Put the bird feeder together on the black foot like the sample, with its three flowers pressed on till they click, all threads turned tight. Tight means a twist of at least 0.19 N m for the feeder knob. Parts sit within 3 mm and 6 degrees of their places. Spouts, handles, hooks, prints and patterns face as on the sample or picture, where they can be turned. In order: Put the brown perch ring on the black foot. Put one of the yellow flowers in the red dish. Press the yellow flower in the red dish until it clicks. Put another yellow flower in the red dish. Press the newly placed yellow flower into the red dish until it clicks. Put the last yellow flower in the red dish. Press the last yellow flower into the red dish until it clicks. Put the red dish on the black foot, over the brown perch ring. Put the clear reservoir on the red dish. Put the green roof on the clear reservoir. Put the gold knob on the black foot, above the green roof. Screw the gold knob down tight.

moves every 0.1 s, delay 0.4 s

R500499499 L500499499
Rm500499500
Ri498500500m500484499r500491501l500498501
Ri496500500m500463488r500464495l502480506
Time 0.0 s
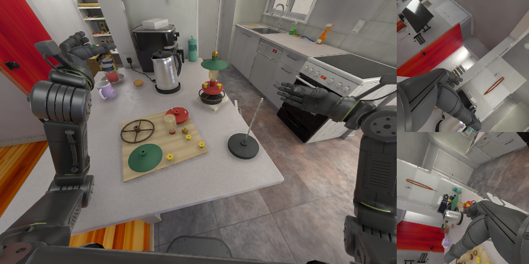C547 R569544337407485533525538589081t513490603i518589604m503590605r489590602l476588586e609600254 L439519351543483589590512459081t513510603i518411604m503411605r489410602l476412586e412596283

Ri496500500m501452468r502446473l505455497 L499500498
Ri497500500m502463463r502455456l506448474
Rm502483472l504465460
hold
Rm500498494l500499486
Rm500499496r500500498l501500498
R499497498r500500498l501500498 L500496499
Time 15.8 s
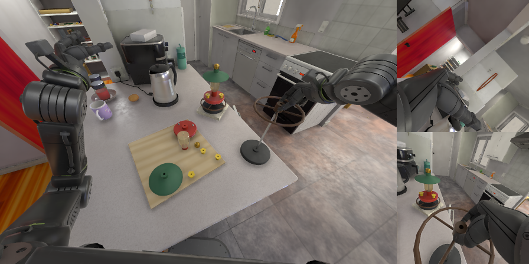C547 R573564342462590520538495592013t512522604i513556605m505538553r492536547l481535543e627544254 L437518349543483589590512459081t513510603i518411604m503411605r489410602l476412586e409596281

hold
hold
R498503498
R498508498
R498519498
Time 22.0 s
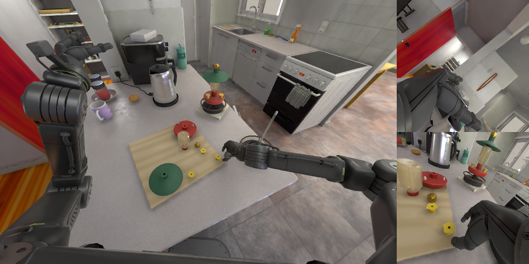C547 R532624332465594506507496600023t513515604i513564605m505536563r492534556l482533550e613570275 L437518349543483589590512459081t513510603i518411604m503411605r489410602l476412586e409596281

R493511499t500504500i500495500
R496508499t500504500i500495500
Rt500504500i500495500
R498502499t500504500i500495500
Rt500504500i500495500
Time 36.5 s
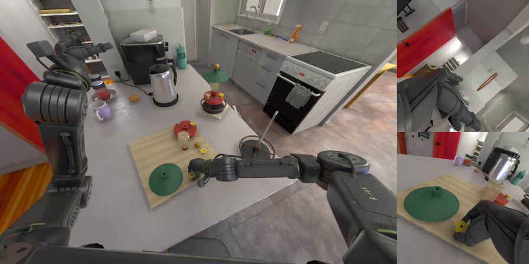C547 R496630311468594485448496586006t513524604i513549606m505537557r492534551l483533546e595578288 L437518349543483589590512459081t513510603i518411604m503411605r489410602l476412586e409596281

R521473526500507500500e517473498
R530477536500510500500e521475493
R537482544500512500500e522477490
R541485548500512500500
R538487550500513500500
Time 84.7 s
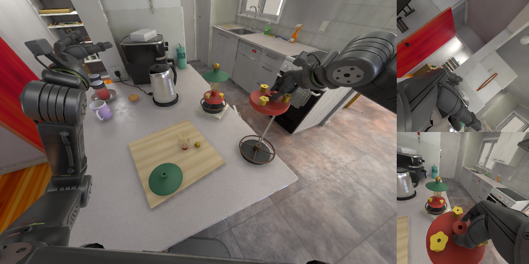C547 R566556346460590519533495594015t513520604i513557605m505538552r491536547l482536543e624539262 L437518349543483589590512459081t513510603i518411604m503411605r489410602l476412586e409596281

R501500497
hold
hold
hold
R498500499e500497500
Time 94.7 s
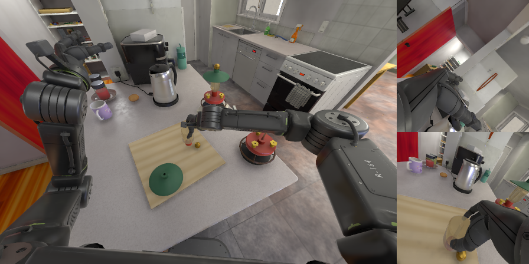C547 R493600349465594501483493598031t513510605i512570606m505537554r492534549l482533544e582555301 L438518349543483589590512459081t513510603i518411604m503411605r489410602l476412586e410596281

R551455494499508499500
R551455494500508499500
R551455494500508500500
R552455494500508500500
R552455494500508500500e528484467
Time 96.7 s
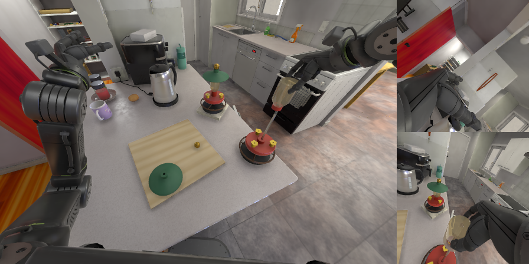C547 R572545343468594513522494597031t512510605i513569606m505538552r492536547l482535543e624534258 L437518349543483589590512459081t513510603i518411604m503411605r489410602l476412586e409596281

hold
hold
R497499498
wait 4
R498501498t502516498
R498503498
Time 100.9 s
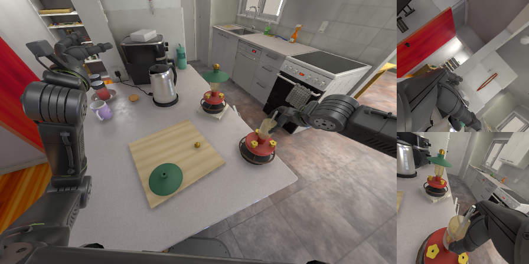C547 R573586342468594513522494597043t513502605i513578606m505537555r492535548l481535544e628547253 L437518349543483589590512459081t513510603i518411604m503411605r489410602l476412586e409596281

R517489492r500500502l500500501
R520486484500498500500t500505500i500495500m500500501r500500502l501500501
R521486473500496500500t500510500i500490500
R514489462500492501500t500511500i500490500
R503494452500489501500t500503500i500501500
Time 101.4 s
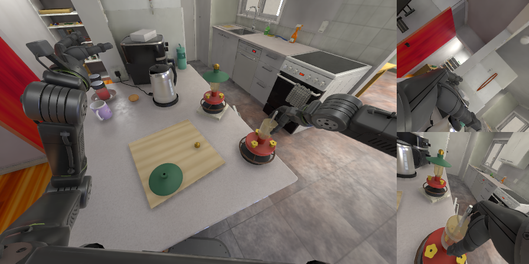C547 R576585342468594513522494597046t513499605i512579606m505537561r492534554l482533549e629546250 L437518349543483589590512459081t513510603i518411604m503411605r489410602l476412586e409596281

R488500452499487501500t500504500i500496500r500500499
R473507458499485500500t500499500i500498500r500499500
R457513469499484500500t500502500i500497500
R444518481499484501500t500503500i500497500
R436521489499484501500t500503500
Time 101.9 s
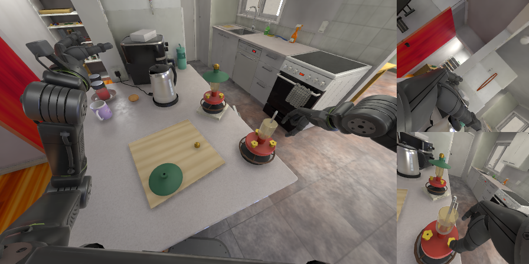C547 R582581329467594511514493599034t513508605i512572606m505537562r492534556l482533550e631548233 L437518349543483589590512459081t513510603i518411604m503411605r489410602l476412586e409596281

R432522493499484501500t501508499i501491499m500500499r500501498l500500499e495500549
R430522493499484501500t500499500i500499500m500500501r500501500l500500501e491500555
R430522493499485501500t500500499e487502559
R430522493500485501500t500498500m500500501r500500501l500500501e481503561
R430522494500485501500e474507562
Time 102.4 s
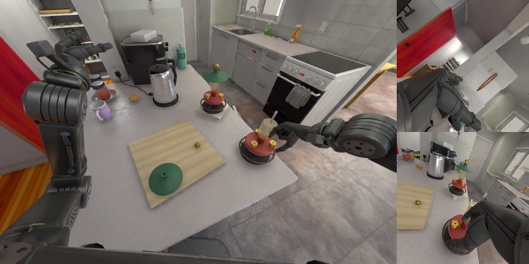C547 R565586319465594503494494600029t513511605i512567606m505537562r492533556l482533550e631548236 L437518349543483589590512459081t513510603i518411604m503411605r489410602l476412586e409596281

R430522495500484501500
R430522495499484501500
R430522494499484501500
R430522494500485501500e456517553
R429522494500485501500e450517550
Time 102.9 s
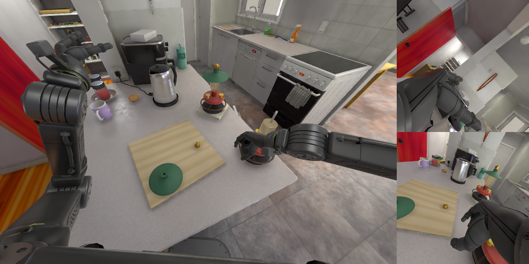C547 R534596317465593494470495595027t513512604i512566606m505537563r492534556l482533550e622550266 L437518349543483589590512459081t513510603i518411604m503411605r489410602l476412586e409596281

R430522495500485501500e447516545
R430522495500485501500e446518539
R430522495500485501500e444517534
R433522495500486501500e445516528
R439520495500487501500e448513522
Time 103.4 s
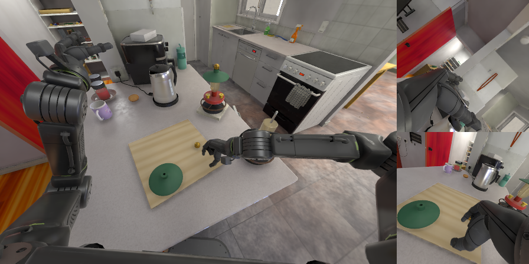C547 R509604315466593485451496587027t513512604i512566606m505537563r492534556l482533550e608555285 L437518349543483589590512459081t513510603i518411604m503411605r489410602l476412586e409596281

R450516496500489501500e456508516
R463512497501492501500
R477507498501495501500
R488504499
hold
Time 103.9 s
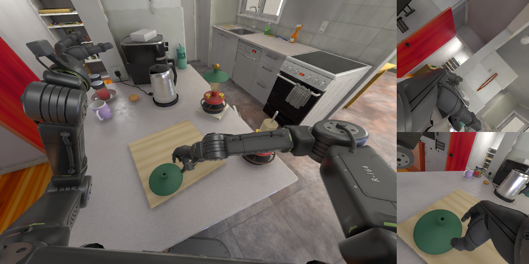C547 R479614313469592477432496574027t513512604i512566606m505537563r492534556l482533550e580562301 L438518349543483589590512459081t513510603i518411604m503411605r489410602l476412586e409596281

hold
hold
hold
hold
hold
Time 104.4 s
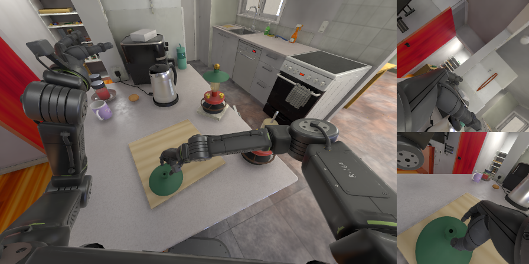C547 R472617312470592476428495569027t513512604i512566606m505537563r492534556l482533550e575563302 L438518349543483589590512459081t513510603i518411604m503411605r489410602l476412586e409596281

R500501498
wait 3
R497503497
R495506495
R493511493
R492515491500500499500t499503500i500496499
R492516492t499506500i500494499
R494515493t500505500i500494500
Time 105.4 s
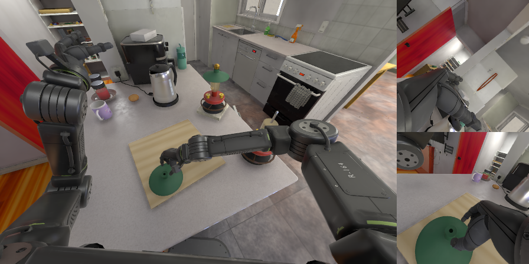C547 R471617312470592476428495570027t513512604i512566606m505537563r492534556l482533550e574564302 L438518349543483589590512459081t513510603i518411604m503411605r489410602l476412586e409596281

R496511495t500505500i500496500
R498508497t500504500i500496500
R498505498t500504500i500495500
Rt500504500i500495500
Rt500499500i500496500
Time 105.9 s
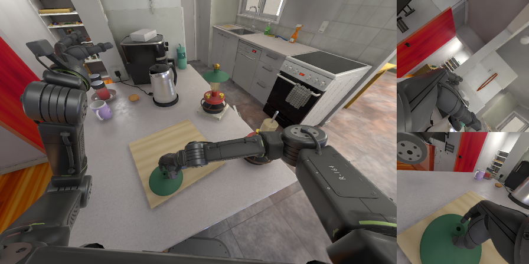C547 R469623310470592476428495569019t512517604i513561605m505537563r492534556l482533550e572568302 L438518349543483589590512459081t513510603i518411604m503411605r489410602l476412586e409596281

Rt500502500i500498500
Rt500508498i501493498m500500498r500500499l500500499
Rt501515496i502488496m500500497r500500497l500500498
Rt501516496i502486496
R499500498i502486496m500500497l501500498
Rm500500497r500500498l501500498
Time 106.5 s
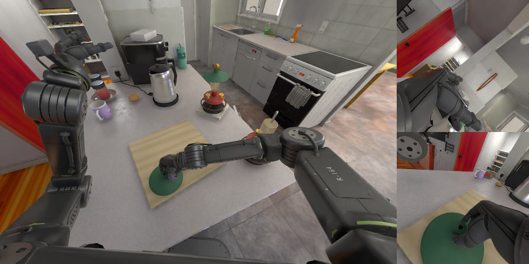C547 R469624310470592476428495570014t513520605i513556605m505537562r492534555l482533550e572570302 L438518349543483589590512459081t513510603i518411604m503411605r489410602l476412586e409596281

Rr500500498
R499498498m500500497r500500498l500500498
R499495498
R502488500500501500500t502515496m500500497r500500498l500500498
R508480502500503500500e512484501
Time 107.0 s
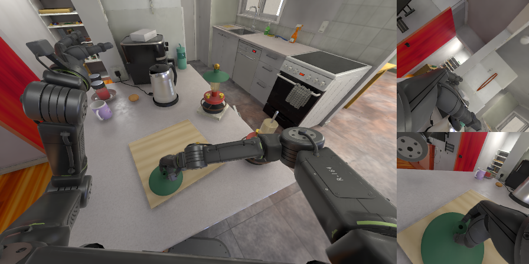C547 R469624309470592476428495570012t512521604i513555605m506537558r492534552l483533547e572570301 L438518349543483589590512459081t513510603i518411604m503411605r489410602l476412586e409596281

R517472505500506500500e522480499
R528466507500509500500m500501498r499501498l500501498e531476496
R538462510500512500500
R546460512500514500500
R550459514499515499500
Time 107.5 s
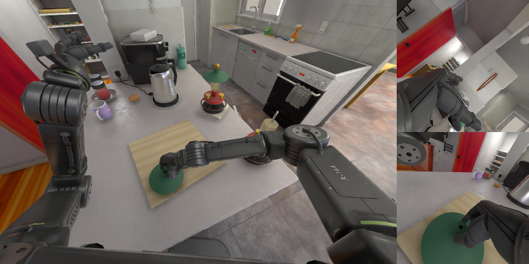C547 R471620310470592476430495571012t512522604i513555605m506537555r492534550l482533545e573568302 L438518349543483589590512459081t513510603i518411604m503411605r489410602l476412586e409596281

R552459514499516499500
R553459514500516499500r500501499l500501499e546470475
R553459515500517500500
R553459515500517500500
R553459515500517500500
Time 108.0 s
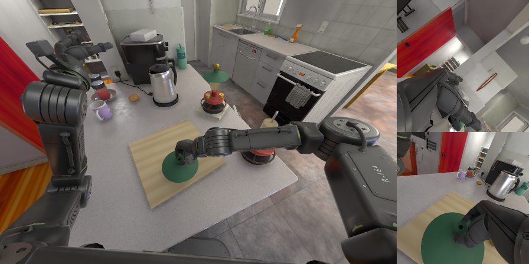C547 R490602316465592483446495584012t512522604i513555605m506538553r491535548l482534543e592556297 L438518349543483589590512459081t513510603i518411604m503411605r489410602l476412586e409596281

R553459515500517499500
R553458515500517499500
R552458515500517499500e529481465
R552459515500516500500e525482465
R552459515500517500500
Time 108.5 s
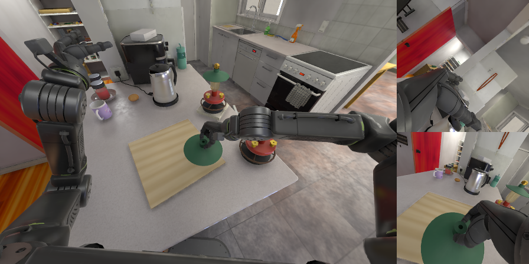C547 R512584323462592492468495595012t512522604i513555605m506538553r491535547l482535543e609545284 L437518349543483589590512459081t513510603i518411604m503411605r489410602l476412586e409596281

R553459515500517500500
R553461515500517499500
R551465515500516499500
R550473514499515500500
R548482514500514500500
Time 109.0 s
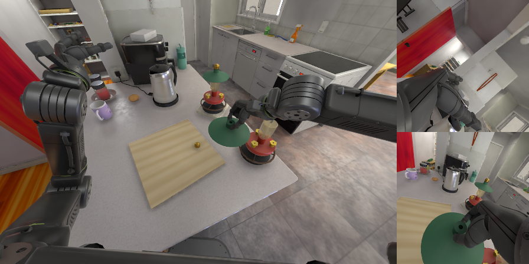C547 R535568331461592501491495600012t512522604i513555605m506538553r491535547l482535543e619538270 L437518349543483589590512459081t513510603i518411604m503411605r489410602l476412586e409596281

R547491514500513500500
R545498513500512499500
R542502512500512499500
R538504511500511499500
R531503509500509499500
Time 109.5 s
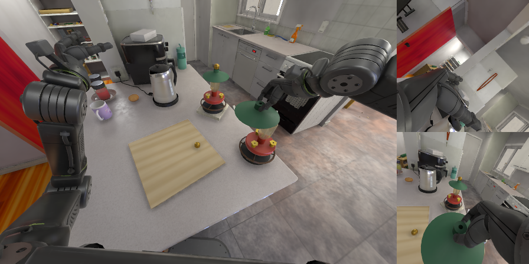C547 R556557337462592509513496599012t512522604i513555605m506538553r491535547l482535543e624538261 L437518349543483589590512459081t513510603i518411604m503411605r489410602l476412586e409596281

R522502506500506500500e503501493
R514501503500504500500
hold
hold
hold
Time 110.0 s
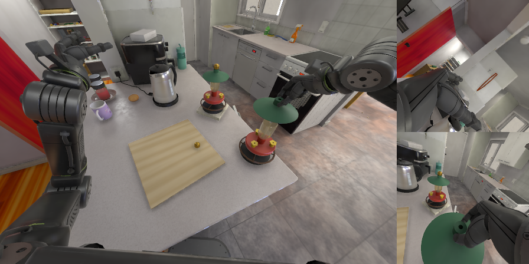C547 R571558342464592513526496597012t512522604i513555605m506538553r491535547l482535543e626540256 L437518349543483589590512459081t513510603i518411604m503411605r489410602l476412586e409596281

R498500499
hold
hold
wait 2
R497499498
hold
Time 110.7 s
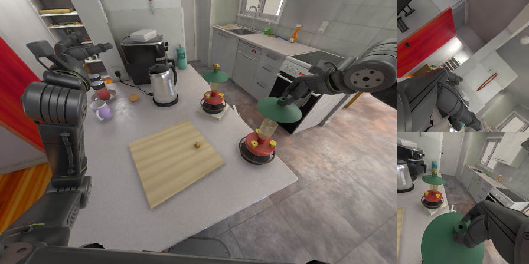C547 R574559343464592514528496596012t512522604i513555605m506538553r491535547l482535543e627540255 L437518349543483589590512459081t513510603i518411604m503411605r489410602l476412586e409596281

hold
R498499499
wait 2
R498501498
R498503497
R498505497
R499506498
R499506498
R499506499
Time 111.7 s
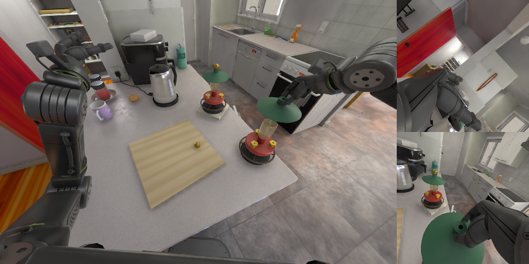C547 R573559343464592514528496596012t512522604i513555605m506538553r491535547l482535543e627540255 L437518349543483589590512459081t513510603i518411604m503411605r489410602l476412586e409596281

R498505498
hold
hold
hold
R499500499
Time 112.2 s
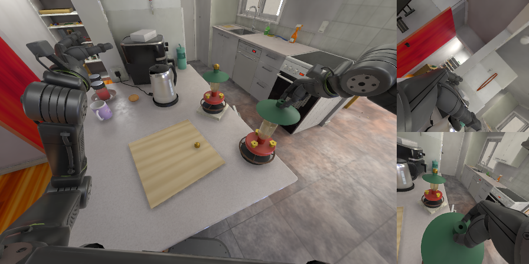C547 R573562343464592514528496596012t512522604i513555605m506538553r491535547l482535543e627540254 L437518349543483589590512459081t513510603i518411604m503411605r489410602l476412586e409596281

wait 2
R498503499
R498507498
R498515498
R499523498
R499527499
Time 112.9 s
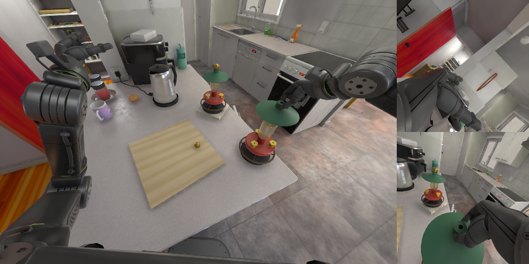C547 R573562343464592514528496596012t512522604i513555605m506538553r491535547l482535543e627541254 L437518349543483589590512459081t513510603i518411604m503411605r489410602l476412586e409596281

R499527499
R498520499
R498512498t503512497i502489497r500501500
R498506498t501505499i501496499
Rt500499500i500501500r500499500
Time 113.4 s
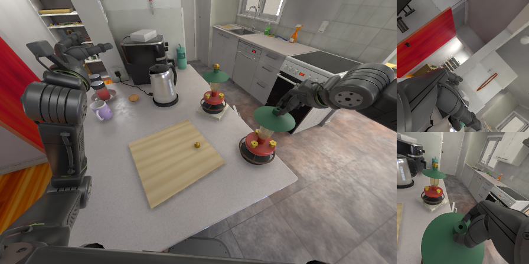C547 R574570343464592514528496596012t512522604i513555605m506538553r491535547l482535543e627543253 L437518349543483589590512459081t513510603i518411604m503411605r489410602l476412586e409596281

Rt499499500r500499500
Rt500498500i500501500
Rt500498500i500502500
R498500499t500495500i500506500m500500501r500500501l500500501
Rt500492500i500509500m500499504l500499503
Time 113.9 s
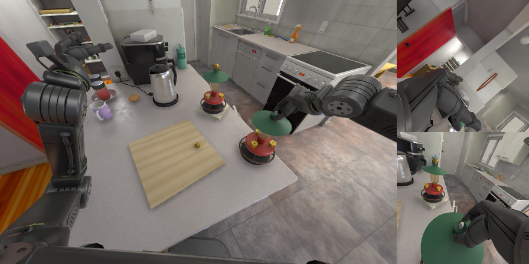C547 R573575343464592514528496596014t513520604i513557605m506538553r492535547l482535543e628544253 L437518349543483589590512459081t513510603i518411604m503411605r489410602l476412586e409596281

Rt500494500m500500505r500499505l501497503
Rm500500505r500499504l500499503
R499500498m500500505
R500499498r500500502l500500502
R503497497m500499503
R507494496r500500502
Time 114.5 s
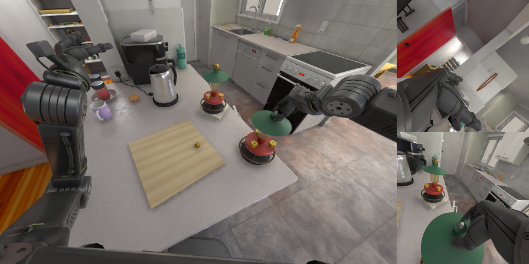C547 R573575343464592514528496596026t512513604i513566605m506537557r492534550l482533545e628544253 L437518349543483589590512459081t513510603i518411604m503411605r489410602l476412586e409596281

R512489494l500500501
R513484493500499499500r500500502l500500501
R505479495500497497500l501500501
R491480498500496496500m500500501r500500502l501500501
R471488502499494495500l501500501
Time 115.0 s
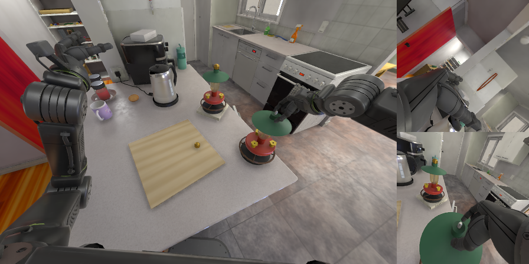C547 R575574342464592514528496596027t512512604i513567605m506537561r492534553l482533548e628544252 L437518349543483589590512459081t513510603i518411604m503411605r489410602l476412586e409596281

R455501505499492493500l500500501e486491536
R444516508499491492500l500500501e483493542
R439527508499491492500e479497546
R437535508499490493500e475501548
R436538507499490493500
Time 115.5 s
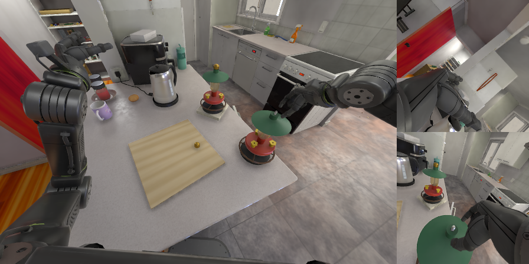C547 R573567342468594512523495597027t512512604i513567605m506536562r492534555l482533549e626542256 L437518349543483589590512459081t513510603i518411604m503411605r489410602l476412586e408597281

R436540507499490492500
R436540508499491492500
R437541508500491492500
R437541508500490493500e454514544
R438542507500490493500e452515540
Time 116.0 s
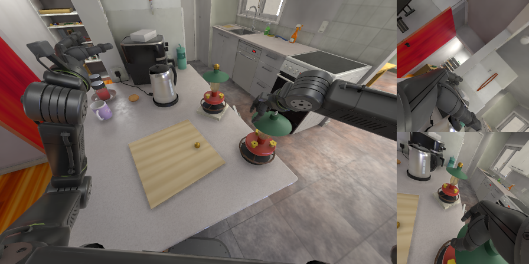C547 R549579346477597506509495599027t512512604i513567605m506536563r492534556l482533550e616541276 L437518349543483589590512459081t513510603i518411604m503411605r489410602l476412586e409596281

R441543507499490493500e449517536
R445548506499491492500e449522531
R451551506499491492500e452524525
R460551505500492493500e459525518
R469547503500492494500
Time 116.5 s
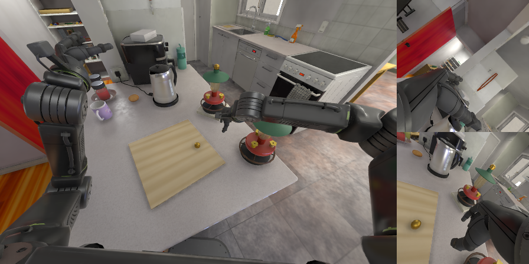C547 R526595349487599503496496600027t513512604i513567605m506536563r492534556l482533550e601546291 L437519349543483589590512459081t513510603i518411604m503411605r489410602l476412586e409597280

R478537502500494496500
R486525501500496497500
R493514500
hold
hold
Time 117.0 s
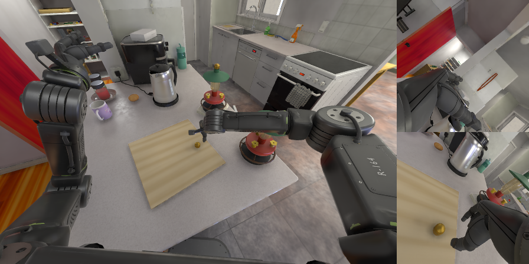C547 R508615352498600500483499599027t513512604i513567605m506536563r492534556l482533550e582554301 L438518349543483589590512459081t513510603i518411604m503411605r489410602l476412586e409596281

hold
hold
hold
hold
hold
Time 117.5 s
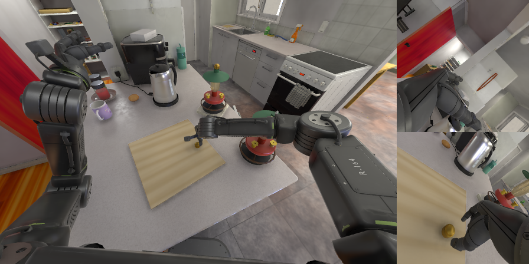C547 R504622352500600500480500598027t513512604i513567605m506536563r492534556l482533550e577557303 L438518349543483589590512459081t513510603i518411604m503411605r489410602l476412586e409596281

R500500499
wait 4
Rt500499500i500502500m499500501
Rt500493501i502508501m499502513
Rt500485501i504516501m498512531
Rt500480499i505517500m500538540
Rt500484498i506514498m501550530
Rm502541513
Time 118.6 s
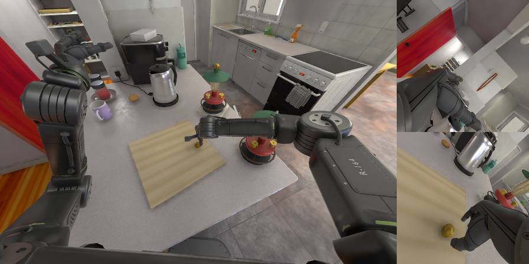C547 R505622352500600500480500598028t512512604i513568605m505536563r492534556l482533550e577557303 L438518349543483589590512459081t513510603i518411604m503411605r489410602l476412586e409596281

Rm501523501
hold
Rt500501500i500499500m500500499
Rt500506501i500493501m500493500
R498501498t500512501i500488501m500488500
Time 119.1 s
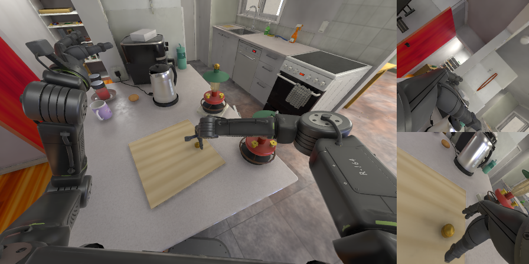C547 R505622352500600500480500598081t512490603i520588605m505586606r492534556l482533550e577557303 L438518349543483589590512459081t513510603i518411604m503411605r489410602l476412586e409596281

R497503498t500515501i500487500m500488500
R497505498t500513500i500489500m500488500
R497506498t500511500i500489500m500488500
R496506498t500505500i500497500m500496500
R496506498t500502500
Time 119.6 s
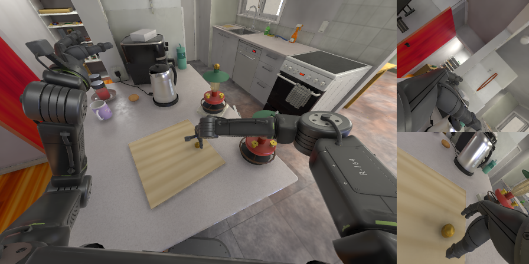C547 R504622352500600500480500598069t513498605i520579606m505580605r492534556l482533550e577557303 L438518349543483589590512459081t513510603i518411604m503411605r489410602l476412586e409596281

R496507498i500500499m500499500
R496507498t500506500i500496500m500496500r500500499
R496508498t500503500i500497500m500497500r500499500
R496509498t500504500i500495500m500495500r500499500
R496511498t500504500i500495500m500495500r500500501
